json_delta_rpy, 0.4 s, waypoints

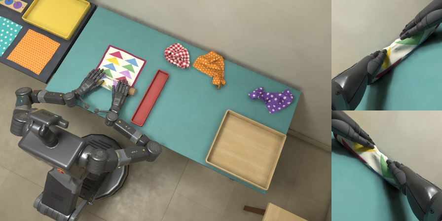R 482 -82 -13, 49 11 -86, 85 17 51, 30, tips 56 104 75, 26 144 97, 4 153 102, -18 145 97, -40 123 85. L 486 82 -12, 51 -12 -85, -83 18 -52, 30, tips 55 -104 74, 27 -143 97, 4 -153 102, -18 -145 98, -40 -124 84. Base. Camera 75 -577 1626, 26 11 -96, 42 -91 1

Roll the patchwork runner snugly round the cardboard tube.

{"right": {"position": {"x": -6.7, "y": 0.0, "z": 5.6}, "rotation": {"roll": 0.0, "pitch": 6.2, "yaw": 0.0}, "thumb": {"thumb_x": 0.5, "thumb_y": 0.3, "thumb_z": 0.0}, "index": {"index_x": -0.1, "index_y": 0.1, "index_z": -0.1}, "middle": {"middle_x": 0.0, "middle_y": 0.0, "middle_z": -0.1}, "ring": {"ring_x": -0.1, "ring_y": 0.1, "ring_z": -0.1}, "little": {"little_x": 0.2, "little_y": -0.6, "little_z": 0.7}}, "left": {"position": {"x": 0.5, "y": 0.8, "z": -2.7}, "rotation": {"roll": 0.5, "pitch": 0.4, "yaw": 0.2}, "grip": 0.32, "thumb": {"thumb_x": 0.4, "thumb_y": 0.8, "thumb_z": 2.1}, "index": {"index_x": 0.1, "index_y": -0.4, "index_z": -0.2}, "middle": {"middle_x": -0.1, "middle_y": -0.1, "middle_z": -0.1}, "ring": {"ring_x": 0.2, "ring_y": 1.0, "ring_z": 0.5}, "little": {"little_x": 0.4, "little_y": 0.5, "little_z": -0.1}}}
